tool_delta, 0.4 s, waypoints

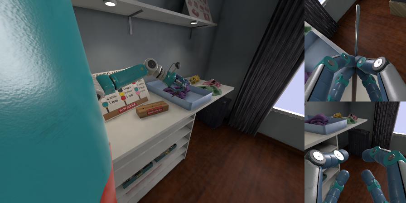R 223 260 13, 44 1 90, 64 70 -31, 30, tips 0 -22 123, 22 0 123, 0 21 123, -22 0 123. L 172 192 537, 87 48 7, 23 -27 -94, 3, tips 0 6 123, 7 0 122, 0 -10 123, -11 0 122. Base. Head 58 28. Camera 407, 0 47 88, 100 0 0

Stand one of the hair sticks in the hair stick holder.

R500500500500500500499t500500500i500500500m500500500r500500500 L519474492515547470497t500490495i487500492m500514492r511500493 B500500500
